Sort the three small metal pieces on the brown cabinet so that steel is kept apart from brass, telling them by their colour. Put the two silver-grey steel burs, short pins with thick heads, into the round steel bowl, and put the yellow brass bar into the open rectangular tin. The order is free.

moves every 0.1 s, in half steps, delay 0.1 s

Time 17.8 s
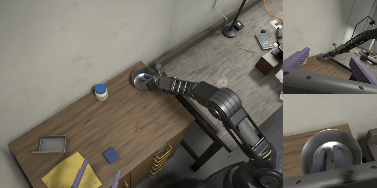C562 R519803436454569555577500564020e583698346 L480732302529507595596498471110e516711176

R526450439500508500500e485448419
R528468423500512500500e458466389
R530488414502516501500e441488371
R529502413502516501500e439510365
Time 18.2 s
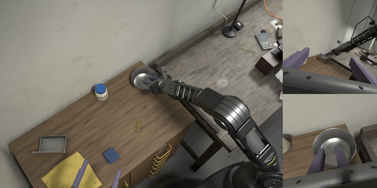C562 R523793423456569558580500560032e581687329 L480732302529507595596498471110e516711176

R527508414503514500500e443528363
R526516413503514500500e452542362
R526522413503514500500e463552363
R525528415503514500500e477562369
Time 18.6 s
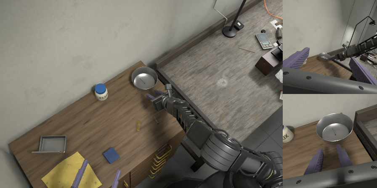C562 R529795403462568563586500551036e569691300 L480732302529507595596498471110e516711176

R524532419502512501500e488568378
R519534428502508501500e498564396
R515532440503506500500e506556418
R511526458e509544441
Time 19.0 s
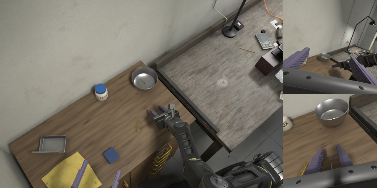C562 R534801386467567567590500543036e566705273 L480732302529507595596498471110e516711176

R505520471e507534459
R504512485e503518480
Re501504496
hold
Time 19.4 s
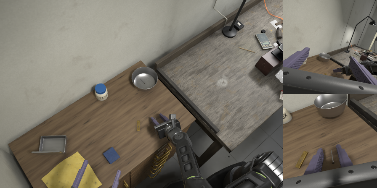C562 R535806379469566568591500542036e568713263 L480732302529507595596498471110e516711176

hold
hold
R500508503e496512499
R499516504499500502500e491526498
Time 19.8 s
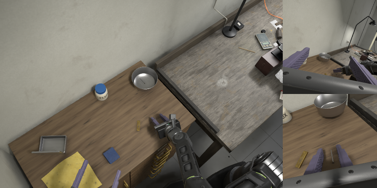C562 R535806379469566568591500542036e568713263 L480732302529507595596498471110e516711176

R499520507e490532500
R499522507e491532498
R501520506e493526499
R502514504e494518501
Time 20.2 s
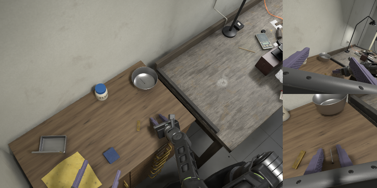C562 R534810380468566568591500542036e565720263 L480732302529507595596498471110e516711176

R502508501
R503506500
hold
hold
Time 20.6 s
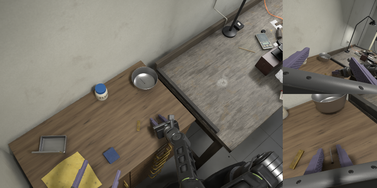C562 R534812380468566568591500542036e565723263 L480732302529507595596498471110e516711176

R503502500498500499464
hold
hold
hold
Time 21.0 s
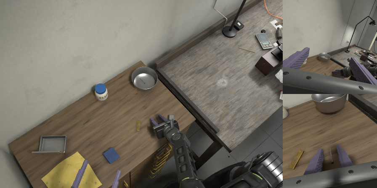C562 R534812380469566568591500542036e565722264 L480732302529507595596498471110e516711176

hold
hold
hold
hold
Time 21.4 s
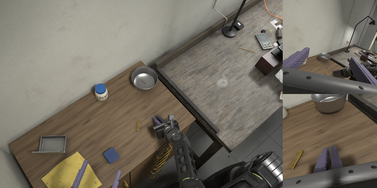C562 R534812380469567568591500542004e565722263 L480732302529507595596498471110e516711176

hold
hold
R501488508
R499470517e500478510
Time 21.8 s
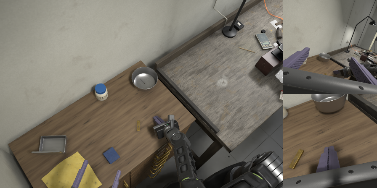C562 R534812380469567568591500542001e565722264 L480732302529507595596498471110e516711176

R496456530e497464526
R493452543497500500500e494446549
R490450561496502499500e494436569
R487448571e499430584
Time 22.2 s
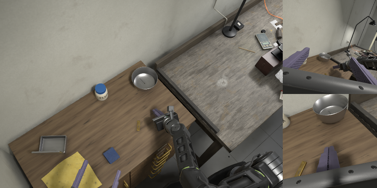C562 R533803388469568567591500542001e564714270 L480732302529507595596498471110e516711176

R486452576496500499500e508426599
R488460580494500498500e519426615
R487468584494500498500e530430626
R485476583494500498500e547434640
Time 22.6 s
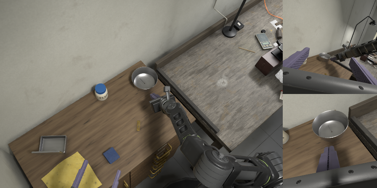C562 R529794406471571564591500541001e566698293 L480732302529507595596498471110e516711176

R487488574e568442652
R487492564497498500500e590458654
R488492560e585484634
R487492561497500500500e559510603
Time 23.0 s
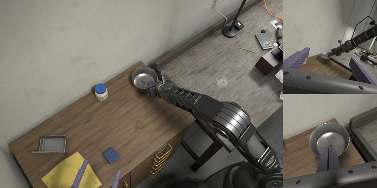C562 R526791422471573562591500541001e581685326 L480732302529507595596498471110e516711176

R489506555e534528579
R491514544497498500500e516530554
R496516530
R499510514
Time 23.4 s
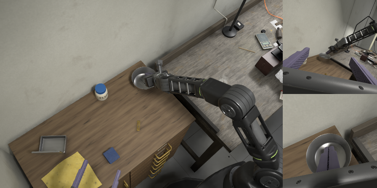C562 R523793434472574561591500541001e590690344 L480732302529507595596498471110e517711176

R500504503500500500500
R501498498
hold
R503502500
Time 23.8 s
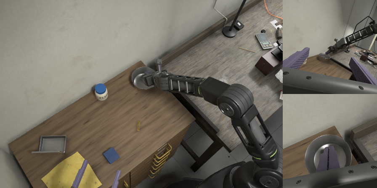C562 R523794435472575561591500541001e590691346 L480732302529507595596498471110e517711176

R499516504500498500500
R495534509
R496550512
R496554515502500501500
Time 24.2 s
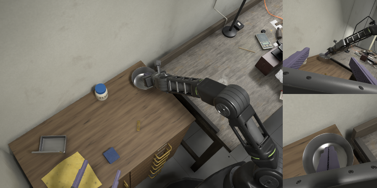C562 R522799436472575560591500542001e588694347 L480732302529507595596498471110e516711176

R497548513
R498536509
R499524507
R500514503
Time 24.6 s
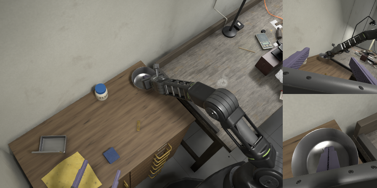C562 R521809439472574561591500542001e581703348 L480732302529507595596498471110e517711176

R503506502
hold
hold
hold
R501498498500500500519
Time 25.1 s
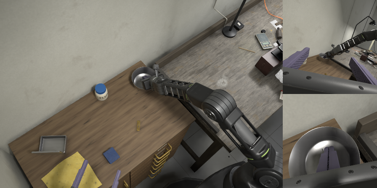C562 R521811439472574561591500542001e580705348 L480732302529507595596498471110e517711176

hold
hold
hold
hold
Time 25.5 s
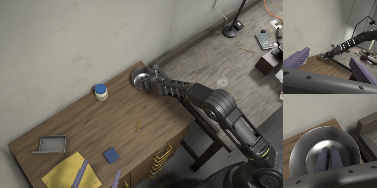C562 R521811439472574561591500542014e580705348 L480732302529507595596498471110e516711176

hold
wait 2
R505482497 L497500500495496503460
R507462491 L489502501488492508460
R510442485 L482502503483490512460
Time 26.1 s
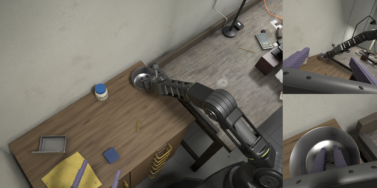C562 R521809439472574561591500542020e581703348 L479733302528509596596498472110e517710177

R513430480500500500540 L476504504479486514460
R531420484504498501540 L472506506476484514460
R548420487508498503540 L472504506475484516460
R550442492506498502540 L478502505480486512462
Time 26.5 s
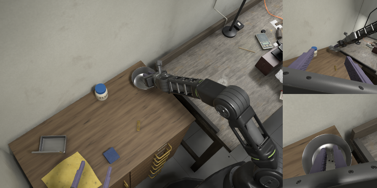C562 R525794436471573562590500543020e588691344 L473734303517526595598504481080e521699180

R544466497504498501540e468484434 L485502506487490510500
R541474500506500502540 L485502506488492508500
R538466500506500502540 L485504503488492508500
R554458502509498505540 L483504505486490512500
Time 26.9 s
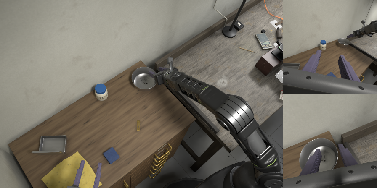C562 R534785435469570564590500544053e581686328 L468735305506539592599510489044e525690185

R579452504512496507540 L478504511480486515500
R580446505515496507539 L472508516475482518500
R572456506513498506500 L471512520474482520500
R557468505509498505500 L470518528474484520500
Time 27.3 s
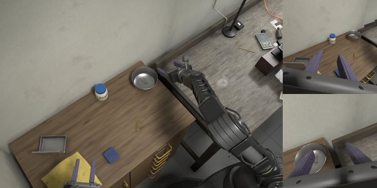C562 R549774435464562569589500546089e577686317 L463736307492552585598520496042e528681193

R543478504508498503500 L473522534475486521500
R529488502e495504496 L477532545477488523500
L484544556475490521500
R503498500 L493556563479492519500
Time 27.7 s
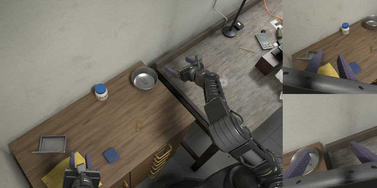C562 R558769436461557572588500547110e577685316 L456742315475565572594535501042e529671208

L502566568485496516500
L513572564488500511500
L523574562492502507500
L531574558496504502500
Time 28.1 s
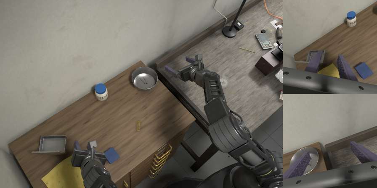C562 R558769436461558572588500547110e576685315 L456757330465571562589545498042e525666230

L536574554498506499500
L543574552501506496500
L550572550503506492500
L557568548506506489500
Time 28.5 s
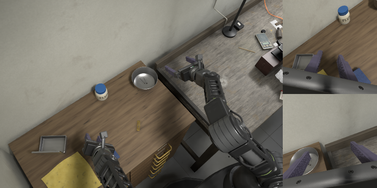C562 R558769436462558572588500547110e577685315 L463774343468572562589544494042e517670245

L562566544507506488500
L568564544508506486500
L573560543511506483500
L577554541513504480500
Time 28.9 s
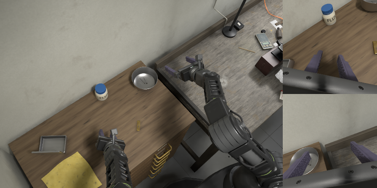C562 R558769436462558572588500547110e577685315 L477790353478572566593536492042e506678253

L580550541515502478500
L586542540517502475500
L591534540517502472500
L582522535518502474500e456572511
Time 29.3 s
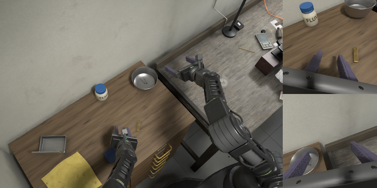C562 R558769436462558572588500547110e577685315 L494802363491567574598521493042e493692257

L569512529516500477500e463564504
L552506521512498482500e472554500
L537502514510500487500e480542499
L524498509506500492500e488526498
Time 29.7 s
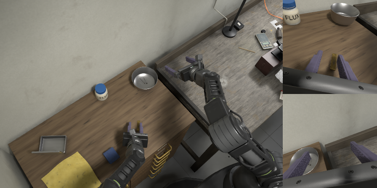C562 R558769436462558572588500547110e577685315 L509806369501559581600504495042e486705259

Le494512498
L503498500501500498500
L501500498
hold
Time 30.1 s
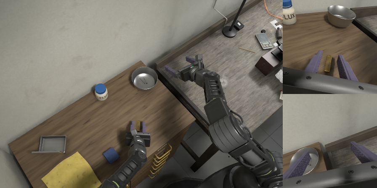C562 R558769436462558572588500547110e577685315 L512805371504557582600500496042e484709258

hold
hold
L502498497
hold
hold
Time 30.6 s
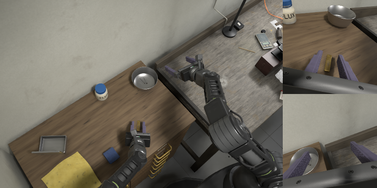C562 R558769436462558572588500547110e577685315 L512806370504557582600500496042e484709258

hold
L503506502
L502514507
L504518508500502500500
L502518507e499516514
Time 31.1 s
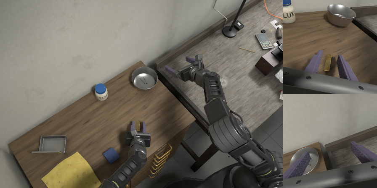C562 R558769436462558572588500547110e577685315 L513807371504557582600500496042e483711259

L502516504
L503510502
L500508500
L500504500
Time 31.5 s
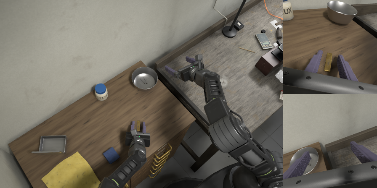C562 R558769436462558572588500547110e577685315 L513811373505557582600500495042e483714261

L501502498
hold
hold
L501498498502500501460
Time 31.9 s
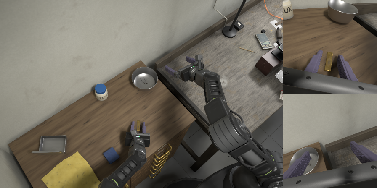C562 R558769436462558572588500547110e577685315 L513812373504557582600500495042e483715262

L503498500502500501460
L503498500500500500460
hold
L501498498500500500468
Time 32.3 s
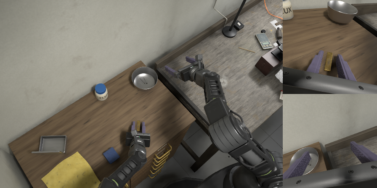C562 R558769436462558572588500547110e577685315 L513812373504556583600500495032e483715262

hold
hold
hold
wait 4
L492486497500494500500
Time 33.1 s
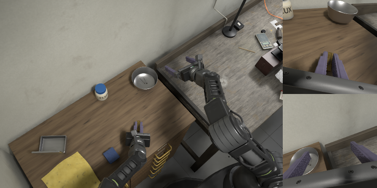C562 R558769436462558572588500547110e577685315 L513812373504556582600500495015e483715262

L483474496500486500500
L469466493500480500500
L458466492500474500500
L446464490500468500500
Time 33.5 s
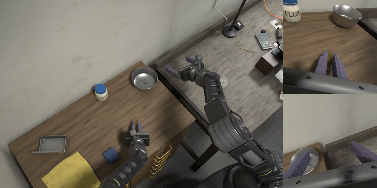C562 R558769436462558572588500547110e577685315 L509807372497556582600500504015e484710261

L439464487499464502500
L433468485499462502500
L430470485500462500500
L428474484500462500500
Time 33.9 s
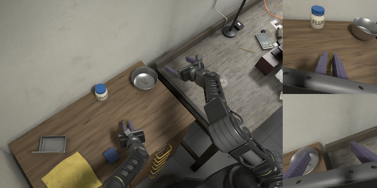C562 R558769436462558572588500547110e577685315 L495800369475557579595500530015e488701261

L428478481499462502500
L427480480499462502500
L428482478500462500500
L428484478502462501500
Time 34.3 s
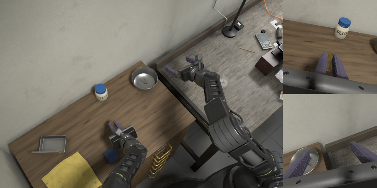C562 R558769436462558572588500547110e577685315 L479795365454557568583500556015e491697261

L428486478499462502500
L426488477499462502500
L425490476500462500500
L425494476500462500500
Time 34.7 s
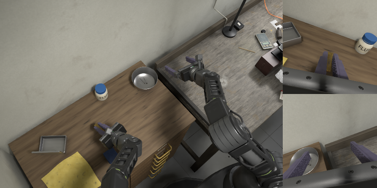C562 R558769436462558572588500547110e577685315 L462793361436557552563500577015e492697264

L426496474500462500500
L426496474500464500500
L427498473499464502500
L427500473500462503500
